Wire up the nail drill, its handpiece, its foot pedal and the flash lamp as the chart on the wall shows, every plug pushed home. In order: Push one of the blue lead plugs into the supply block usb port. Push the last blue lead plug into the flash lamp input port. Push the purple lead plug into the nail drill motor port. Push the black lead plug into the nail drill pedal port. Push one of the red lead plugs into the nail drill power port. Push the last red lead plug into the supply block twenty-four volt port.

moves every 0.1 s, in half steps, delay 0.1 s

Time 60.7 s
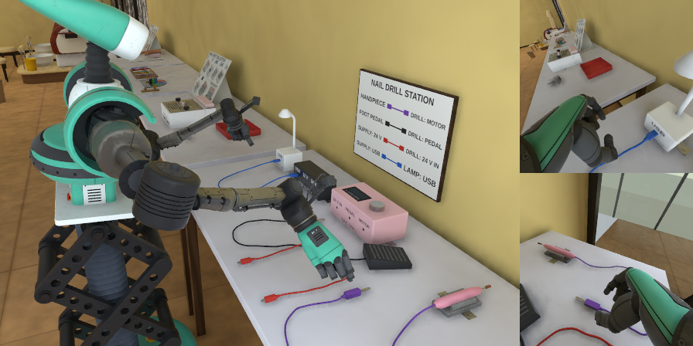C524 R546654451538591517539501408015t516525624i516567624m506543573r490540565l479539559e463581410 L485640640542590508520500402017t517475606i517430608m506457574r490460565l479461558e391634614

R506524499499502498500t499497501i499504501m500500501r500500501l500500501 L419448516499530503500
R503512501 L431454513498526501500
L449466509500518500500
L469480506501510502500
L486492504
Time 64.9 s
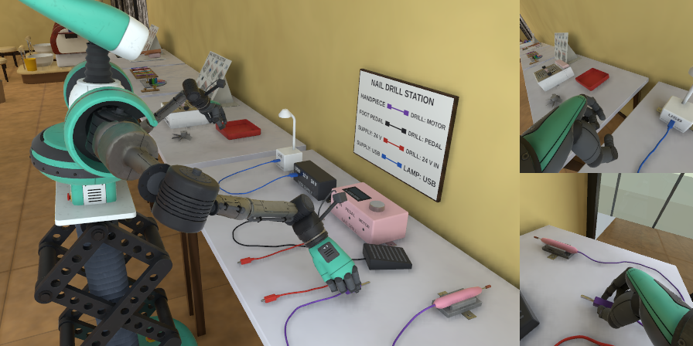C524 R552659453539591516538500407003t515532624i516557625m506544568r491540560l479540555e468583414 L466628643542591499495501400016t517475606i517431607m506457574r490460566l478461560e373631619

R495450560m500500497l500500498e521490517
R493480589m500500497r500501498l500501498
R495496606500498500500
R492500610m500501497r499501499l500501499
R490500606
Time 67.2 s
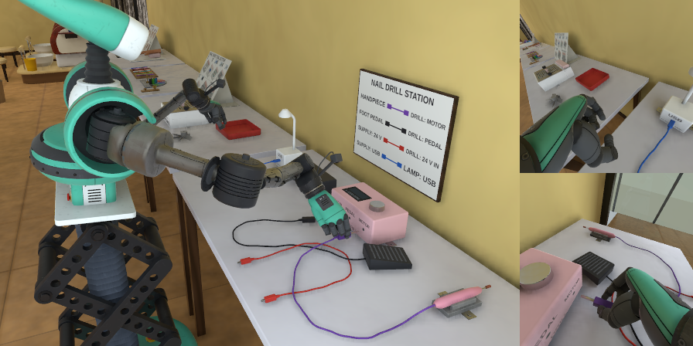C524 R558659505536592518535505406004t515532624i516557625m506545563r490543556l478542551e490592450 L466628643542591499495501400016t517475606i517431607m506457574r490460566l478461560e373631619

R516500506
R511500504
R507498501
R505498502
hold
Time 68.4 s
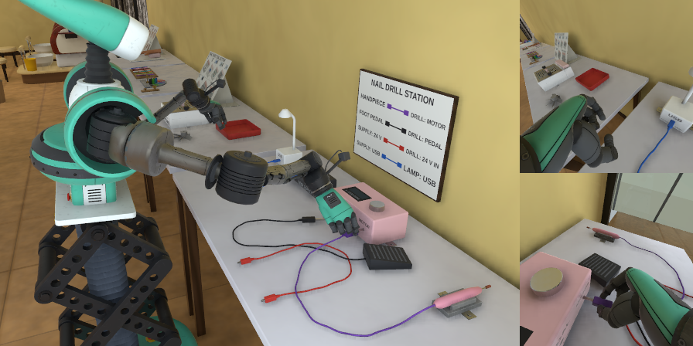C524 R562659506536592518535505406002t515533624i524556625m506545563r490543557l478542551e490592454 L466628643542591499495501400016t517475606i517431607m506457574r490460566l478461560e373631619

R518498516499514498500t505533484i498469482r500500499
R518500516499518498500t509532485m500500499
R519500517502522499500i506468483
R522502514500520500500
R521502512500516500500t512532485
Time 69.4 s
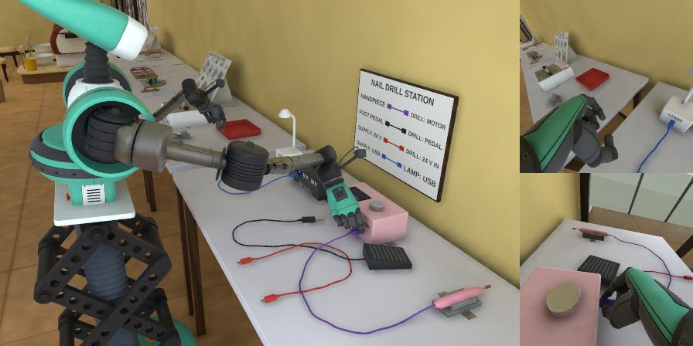C524 R568658510539592508509504401000t507536622i516558626m506545563r490543556l478542551e492594472 L465627642543591499495501400016t517475606i517431607m506457574r490460566l478461560e373631619

hold
R510504506500498500500t509522492i505474488
R505504502500486500500t503508498i501491497
R502504499502476499500t500499500i500501500
R500504500502482499500t500499500i500501500
R500500500500492500500t500498500i500501500
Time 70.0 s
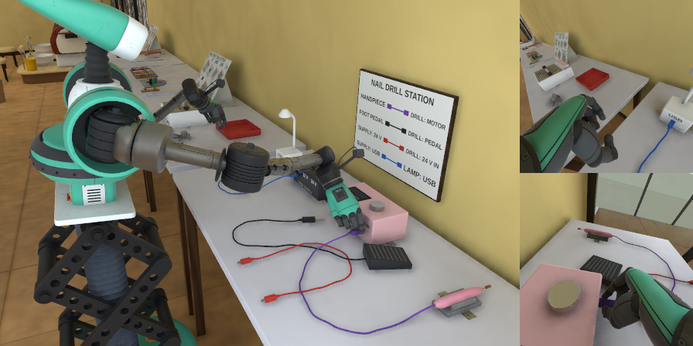C524 R568659510539591512519505402003t506535622i515560626m506545563r490543556l478542551e492593466 L466628643542591499495501400016t517475606i517431607m506457574r490460566l478461560e373631619

R495488498t501498500i500501500
R489474496t502494500i500505499m500500502r500499501l500499501
R480460494t505489501i500511498r500498504
R468454497500502500500t505491502i499510499m500499507l500498505
R448468520499506498500t505494501i499505500m500497506r500499507l501499504
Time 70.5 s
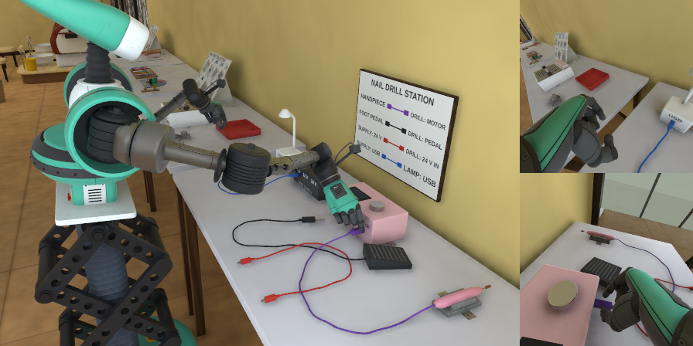C524 R565652509539591513521505402015t510526623i516569625m506545565r490541558l478541552e492590461 L466628643542591499495501400016t517475606i517431607m506457574r490460566l478461560e373631619

R430484548497510499500t504498501m500499508l501498504
R421496566497512499500r500500504l501500504e504496542
R419500571497514499500m500500502r500500502l500500504e506488555
R419502571497514499500m500501501r500500502l500500502e505482566
R421506571496514502500l500500501e502476574
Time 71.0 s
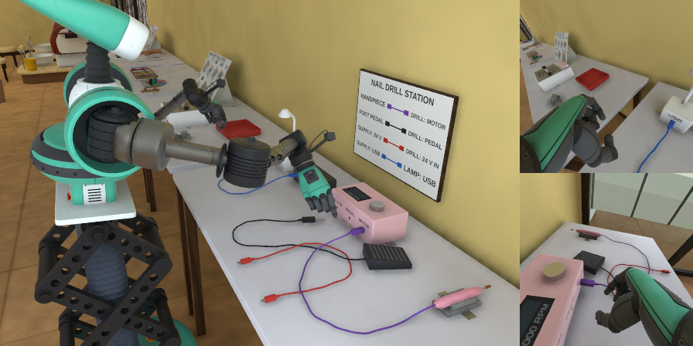C524 R545649523541591507511503401019t515523624i515571625m506543573r490541565l479539559e493588471 L466628643542591499495501400016t517475606i517431607m506457574r490460566l478461560e373631619

R428508567498514501500m500501501e499472578
R436516561497512499500e494476576
R460526541498508501500e491486562
R487534519e492496539
R501528506e496502520
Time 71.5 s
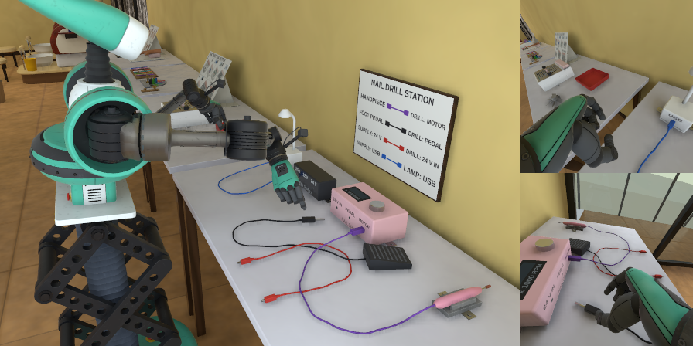C524 R530655538542591501501500400020t515523624i515571625m507544574r490541566l479539559e492583488 L466628643542591499495501400016t517475606i517431607m506457574r490460566l478461560e373630619

R503516501500500500500
hold
hold
hold
hold
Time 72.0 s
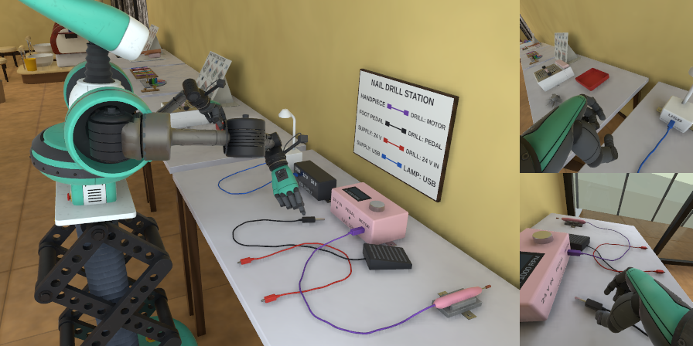C524 R530657538542591500501500400020t515523624i515571625m507544574r490541566l479539559e491584489 L466628643542591499495501400016t517475606i517431607m506457574r490460566l478461560e373631619

hold
R508510498
R514522498
R514526498500498500500
R513522499
R513520499
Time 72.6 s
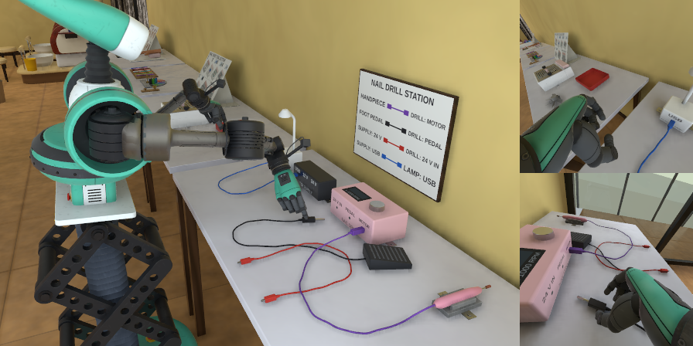C524 R533662538542591501502500400020t515523624i515571625m507544574r490541566l479539559e491586490 L466628643542591499495501400016t517475606i517431607m506457574r490460566l478461560e373631619

R510520498
R506518499
R504516500
R503510501
hold
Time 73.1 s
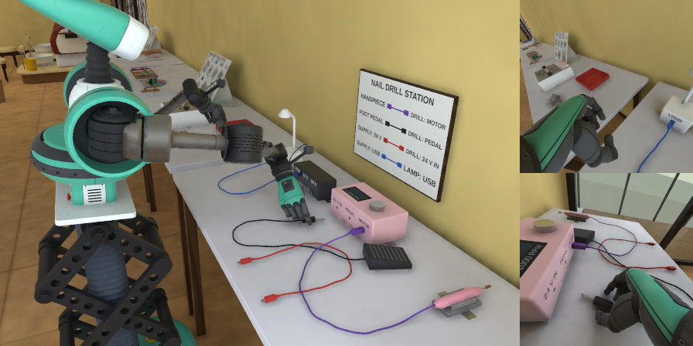C524 R535666538542591501502500400019t515523624i515571625m507544574r490541566l479539559e490589492 L466628643542591499495501400016t517475606i517431607m506457574r490460566l478461560e373631619

hold
Rt500499500
Rt500502500i500498500
R502500499t500504500i500496500
R502498499
R501496497t500504500i500496500
R499496498t500503500i500496500
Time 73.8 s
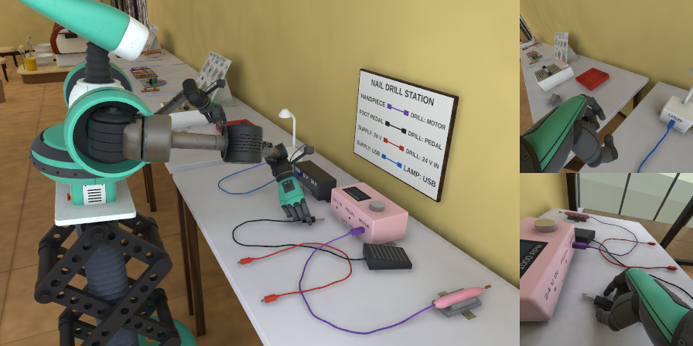C524 R536666538542591501502500400014t515527624i515568625m507544574r490541566l479539559e490589492 L466628643542591499495501400016t517475606i517431607m506457574r490460566l478461560e373631619

Rt499503500i500496500
Rt499503500i500495500
Rt500503500i501496500
Rt500503500i500495500
R500500500t500504500i500495500
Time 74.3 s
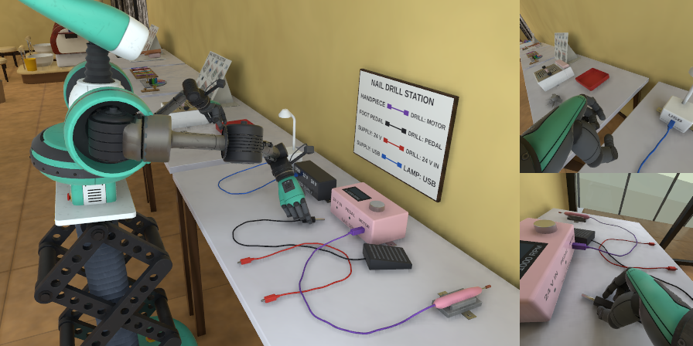C524 R535666538542591501502500400006t515532624i516561625m507544574r490541566l479539559e490588491 L466628643542591499495501400016t517475606i517431607m506457574r490460566l478461560e373631619

Rt500504500i500495500
Rt500501500i500498500
Rt501505498i501494498m500500499r500500499l500500499
R500498500t501509497i502490496m500500497r500500497l501500497
R500484500t501514496i502487495
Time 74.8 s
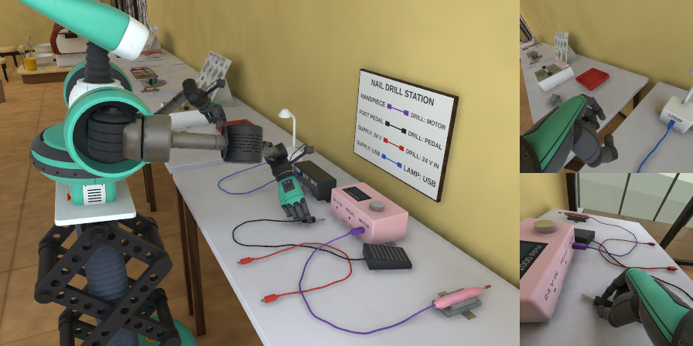C524 R535666538542591501502500400004t515533624i516559625m507544573r490541565l479539558e490588492 L466628643542591499495501400016t517475606i517431607m506457574r490460566l478461560e373631619

R499466498m500500497r500500497l501501497
R498446492500496500500t501514496i502487496m500500497r500500497l501500498
R500436480500492500500m500500497r500500497l500500498
R509452463500482500500i502487495m500500497r500500497l500500498
R516478444500472500500
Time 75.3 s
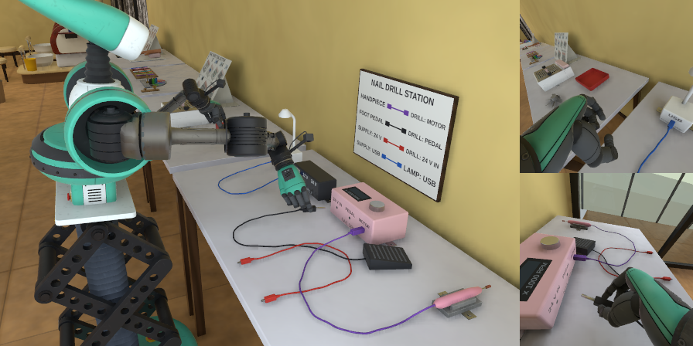C524 R536653533542591504510500400003t515534624i516558625m507544568r490540560l479539554e493580482 L466628643542591499495501400016t517475606i517431607m506457574r490460566l478461560e373631619

R520494435500466500500t502514495m500500497r500501497l500501498
R521500437500466500500
R522512448500470500500m500500497l500501498
R524524462498478501500t502513496m500500497r499501498
R525530484500488500500
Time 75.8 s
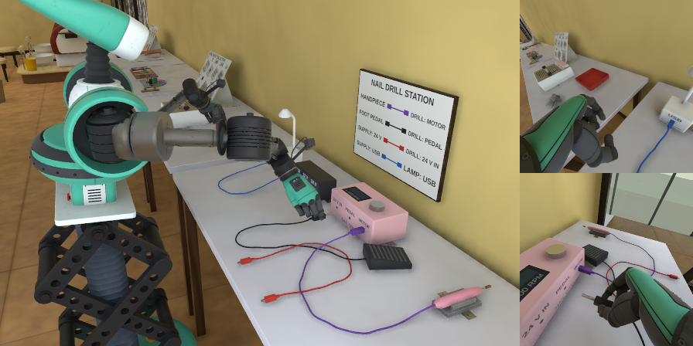C524 R542655519539591516537500407003t515534624i516559625m507544564r490541557l478541552e494576463 L466627643542591499495501400016t517475606i517431607m506457574r490460566l478461560e373631619

R524528500500496500500
R517518508
R511506506
hold
hold
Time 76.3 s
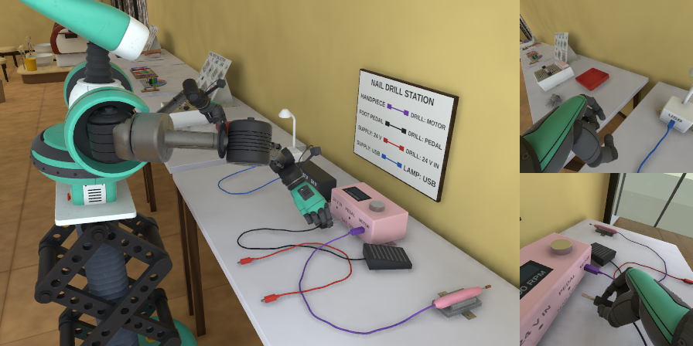C524 R546660520538591516539500408003t515534624i516558625m507544563r490542556l478541551e494578464 L466628643542591499495501400016t517475606i517431607m506457574r490460566l478461560e373631619

hold
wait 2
R516496506501500502500
R530492512502500504500
R530494512
R522498509
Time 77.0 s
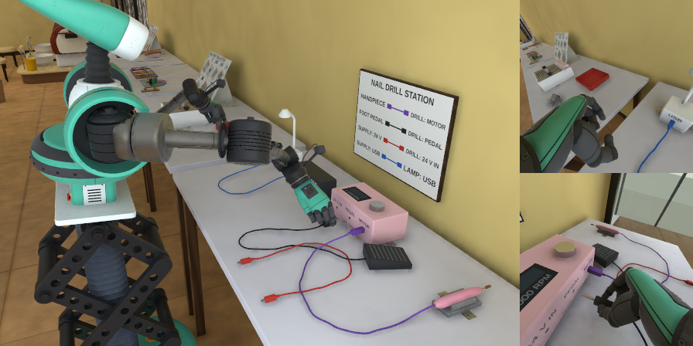C524 R551659521537591517539501408003t515534624i516558625m507544563r490542556l478541551e494578467 L466628643542591499495501400016t517475606i517431607m506457574r490460566l478461560e373631619

R517500508
R511498506
R506498504
R504498500
hold
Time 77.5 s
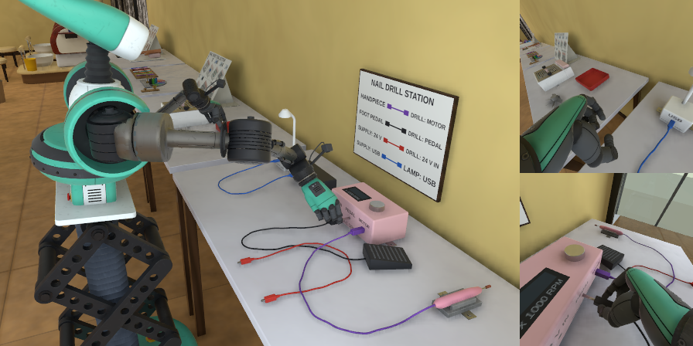C524 R554659523537591517539501408003t515534624i516558625m507544563r490542556l478541551e494579469 L466628643542591499495501400016t517475606i517431607m506457574r490460566l478461560e373631619

hold
hold
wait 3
R506500504t502517494i503484494r500501500l500501500
R512500507500502500500t503527488i505474487m500500501
R516500510500510500500t504533485i506469484
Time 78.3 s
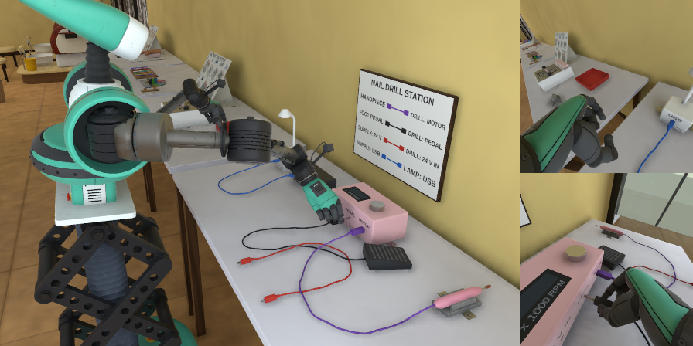C524 R556659523537591516537501407002t515535624i516558625m507544563r490543556l478542551e494579470 L466628643542591499495501400016t517475606i517431607m506457574r490460566l478461560e373631619

R517500512502518499500i506468483m500501500
R518498514502524499500t506532485
R518500514500526500500
R520498515500522500500
R522500514501518497500
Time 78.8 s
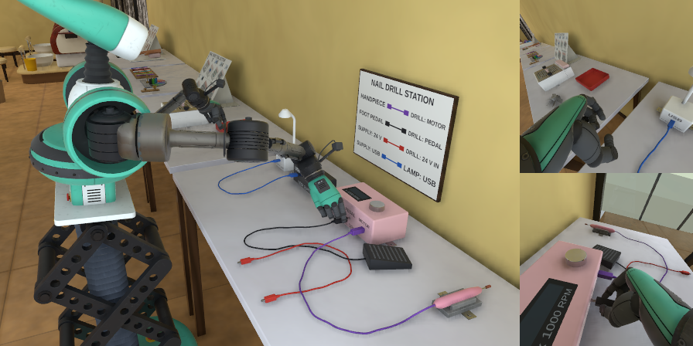C524 R559659526539592508517502401001t510536623i516559625m507545563r490543556l478542551e493583481 L465627642542591499495501400016t517475606i517431607m506457574r490460566l478461560e373631619

R527500514501516497500
R524500513500514500500t511530485i507467482r500501499
R516500510
Rt510529486
hold
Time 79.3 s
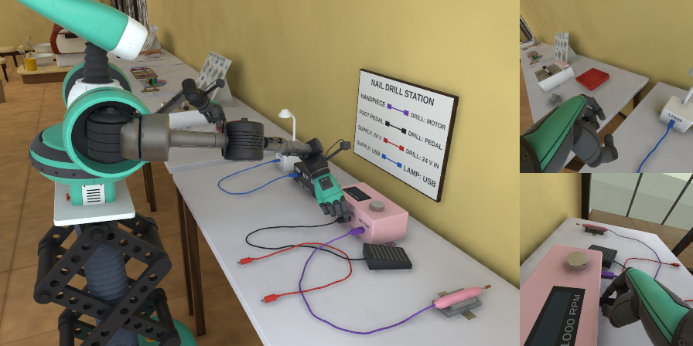C524 R561659527540592504508501400000t508538622i516560625m507545563r490543556l478542551e491586489 L465627642543591499495501400016t517475606i517431607m506457574r490460566l478461560e373631619

hold
R506500504501486497500t505515495i503482493
R500500500501474497500t501500500i500499500
R500500500502480499500t500499500i500501500
R498498501t500499500i500501500
R496488500t500498500i500501500
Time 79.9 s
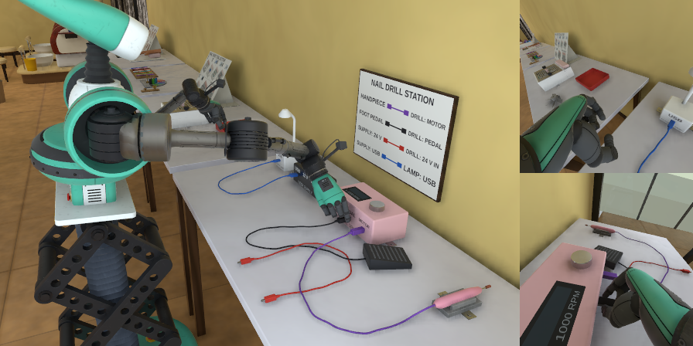C524 R561659527540591510521502402003t508536622i515563626m507545563r490543556l478542551e493583482 L466628643542591499496501400016t517475606i517431607m506457574r490460566l478461560e373631619

R489476496t501497500i500501499
R481462491t503490501i500506499m500498503r500498503l501498502
R472452487t505489501i500508499m500499503r500499503l500499503
R456444481500506500500t505491501i500506500m499499507r500498506l501498505
R440442475499512503500m499499507r500499503l500500504
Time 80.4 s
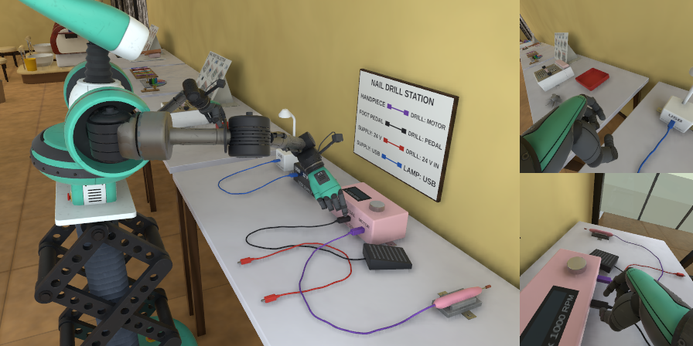C524 R556650525540591510520502402016t512526623i515570625m507544566r490542559l478541554e494576474 L466628643542591499495501400016t517475606i517431607m506457574r490460566l478461560e373631619

R437446474499514503500t502498501m500500506l500500502
R442452476498514501500m500499503r500500502l500500502
R456466481498510501500m500500502
R472478487499508503500r500500502
R486490493m500501501r500500502l501500501
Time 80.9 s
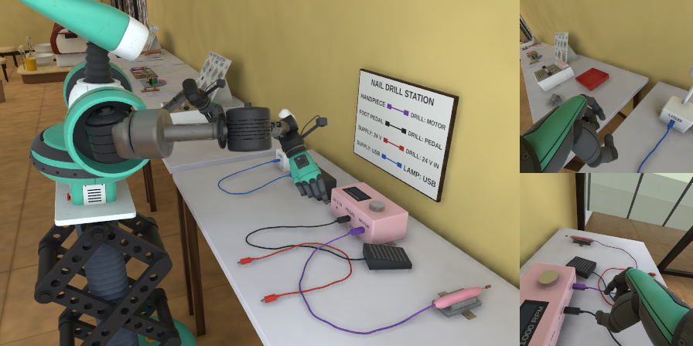C524 R541637519540591505510501401019t515523624i515571625m506543573r490541563l478540558e494570465 L466628643542591499495501400016t517475606i517431607m506457574r490460566l478461560e373631619

Rr500500502
R498498501l500500501
Rr500499501l500499501
Rr500499501
R500500500
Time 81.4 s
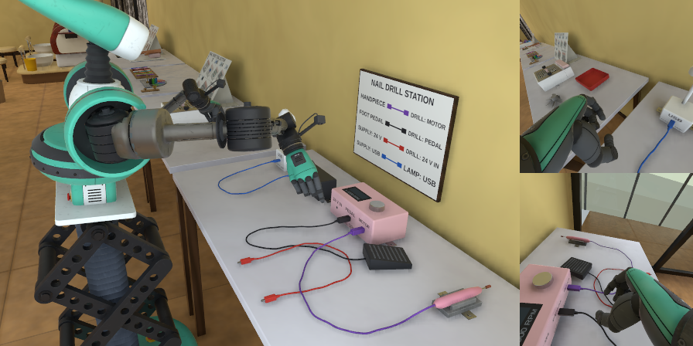C524 R540636518540592504509501400019t515523624i515571625m506543574r490540566l478539560e494570465 L466628643542591499495501400016t517475606i517431607m506457574r490460566l478461560e373631619

Rt500499500i499501500
Rt500491502i499510502
Rt500479501i499522501
Rt501472499i501525499
Rt501474497i501523497
hold
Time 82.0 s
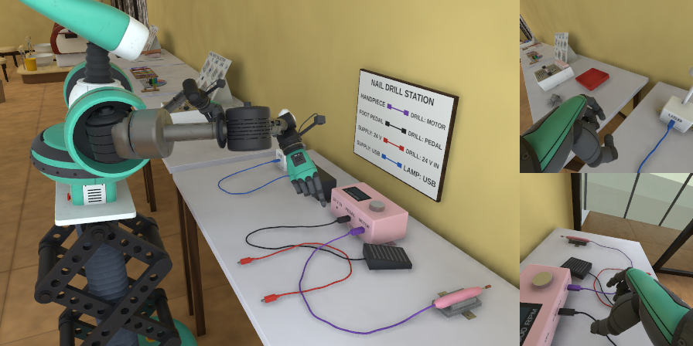C524 R540636518540592504509501400061t515495625i515599625m506544574r490540566l478539560e494570465 L466628643542591499495501400016t517475606i517431607m506457574r490460566l478461560e373631619

hold
hold
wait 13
R503506483500494500500t500508502i500491502
R506512462500486500500t500514502i500485502
R510520436500478500500t500515500i500484497
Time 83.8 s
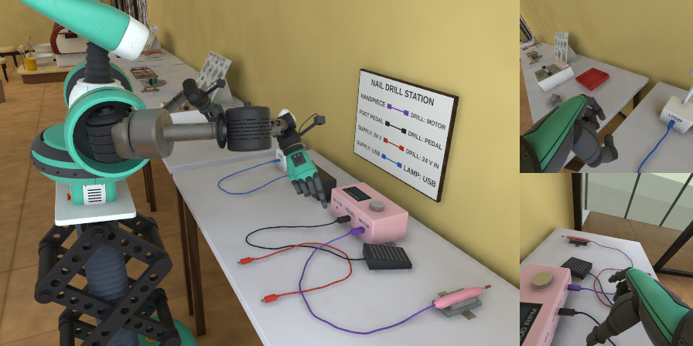C524 R541637516539592506512501401065t515492624i515600625m506544574r490540566l478539560e494570461 L466628643542591499495501400016t517475606i517431607m506457574r490460566l478461560e373631619

R511528415500476500500t500511496i500489492
R507534402499486498500t499508491i500490485
R500532402499498498500t500511483i501490486e474500426
R493524428500516500500t500510486i501490491e483502459
R488512457500532500500t501512491i501490497
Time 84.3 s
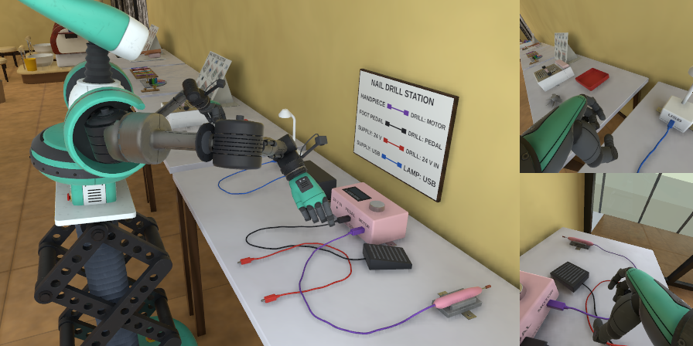C524 R542645492539591510522501403033t516513612i516577609m506544574r490540566l478539560e488570441 L466627642542591499495501400016t517475606i517431607m506457574r490460566l478461560e373630619

R486508476500538500500t500506498i500499499
R486506484498538501500t501509497i501493497m500500498r500501498l500501499
R487504486498540501500t500502500i500497500m500500501r500501500l501500500
R486504484500540500500m500500501r500500501
R486504484500538500500t501500500l500500501
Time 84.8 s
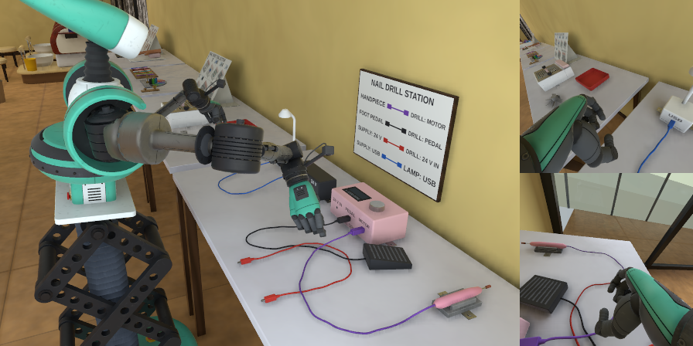C524 R538647485540591494483501401018t516523607i517569608m506544574r490541566l479539559e490573444 L466628643542591499495501400016t517475606i517431607m506457574r490460566l478461560e373630619

R487502486500538500500t501504498i501495498m500500499r500500499l500500499
R487502486498538501500t501510497i502490496m500500497r500500497l500500497
R487504486499538503500t500500501i500501500m500500501r500500501l501500500e507500514
R487504486501538502500i499505502m500500501r500500501l500500501e507490514
R489502485500538500500r500500502e503494512
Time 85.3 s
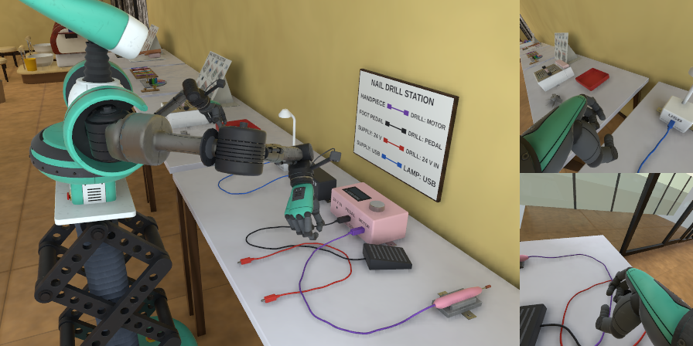C524 R534649481535592480449500414014t517526606i518567607m506543574r490540566l479539559e491574448 L466628643542591499495501400016t517475606i517431607m506457574r490460566l478461560e373631619

R488500484500538500500t500498500e503492512
R486504484500538500500e502494510
R488504484500538500500e502504504
R490502483500538500500e500506500
R488506484500538500500
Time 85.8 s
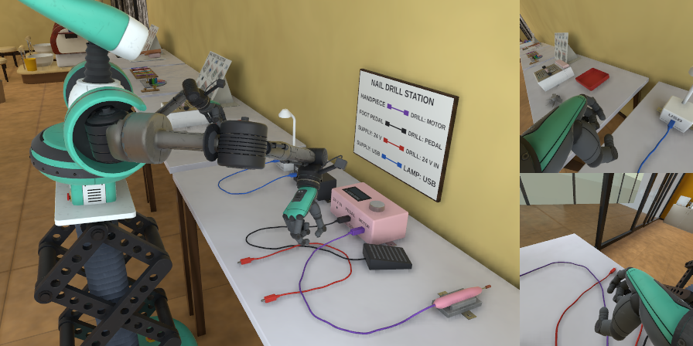C524 R531649477527591469424500435017t517525606i517569608m506544574r490540566l478539559e491574449 L466628643542591499495501400016t517475606i517431607m506457574r490460566l478461560e373631619

R489504485500538500500
R488504484501538502500
R488502484501538502500
R488504484500538500500
R488504484500536500500
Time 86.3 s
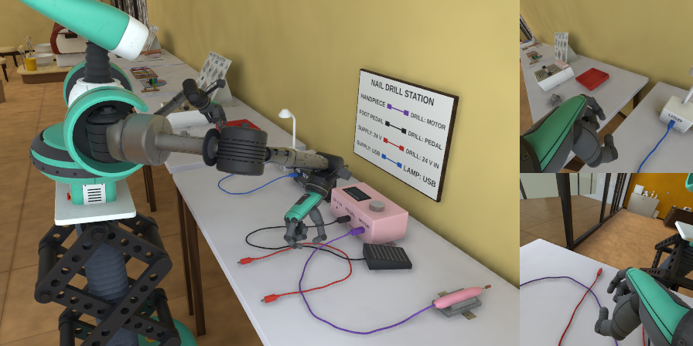C524 R527650472513591462406500466017t517525606i517569608m506544574r490540566l478539559e491577447 L466628643542591499495501400016t517475606i517431607m506457574r490460566l478461560e373630619

R490504483500538500500
R490504483500538500500
R488504484500538500500
R487502482500538500500
R489502481500538500500
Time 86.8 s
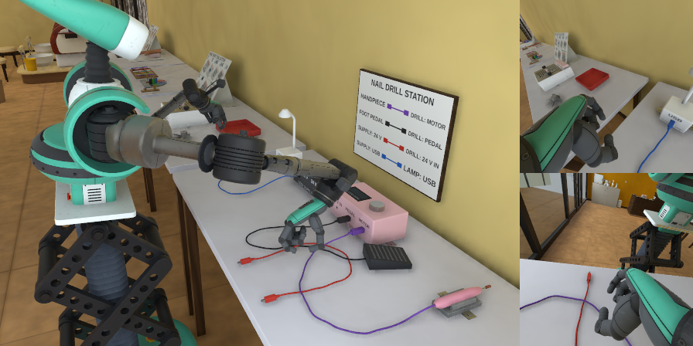C524 R523651467498591459400500505017t517525606i517569608m506544574r490540566l478539559e489579443 L466628643542591499495501400016t517475606i517431607m506457574r490460566l478461560e373630619

R489504481500538500500
R490504483500538500500
R490504483500538500500
R487504482500538500500
R487504482500538500500
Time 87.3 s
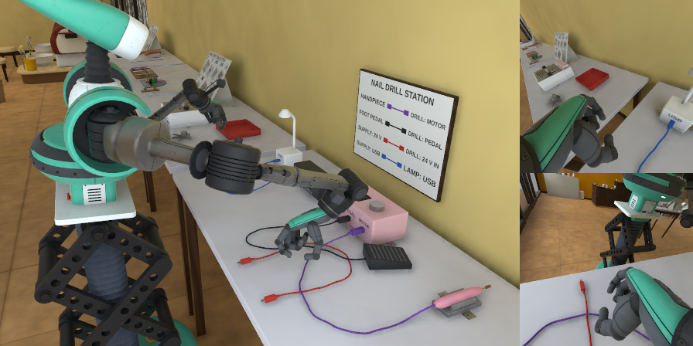C524 R520652463484591462407500537017t517525606i517569608m506544574r490540566l478539559e486580436 L466628643542591499495501400016t517475606i517431607m506457574r490460566l478461560e373630619

R489502481500538500500
R489502481500538500500
R489504481500536500500
R486504480500536500500
R486502480501538502500
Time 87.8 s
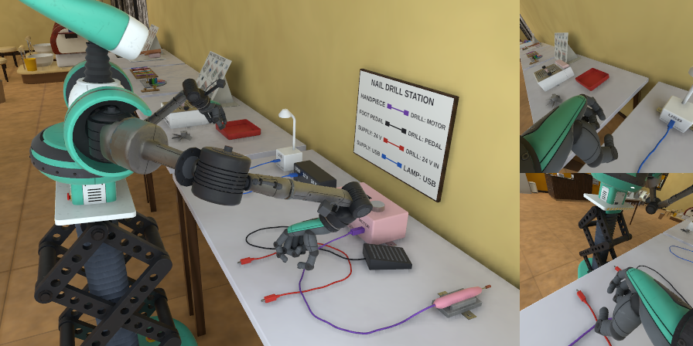C524 R516654458472591469426500567017t517525606i517569608m506544574r490540566l478539559e480581427 L466628643542591499495501400016t517475606i517431607m506457574r490460566l478461560e373630619

R489504481500538500500
R489506481500538500500
R485512483500534500500
R484526485502524499500
R487538486502514499500
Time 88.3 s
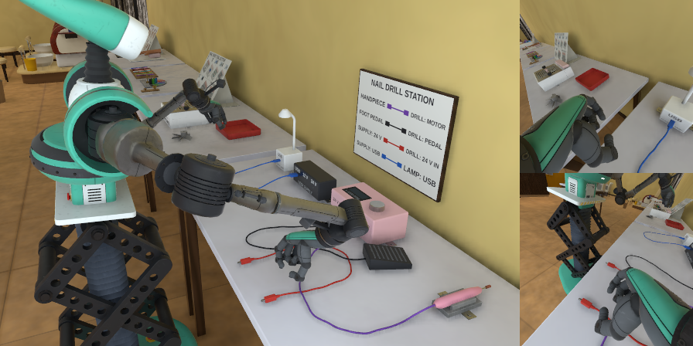C524 R512656453463591480453500588017t517525606i517569608m506544574r490540566l478539559e473581419 L466628643542591499495501400016t517475606i517431607m506457574r490460566l478461560e373630619

R490532494500506500500
R495518498
R497508499
hold
hold
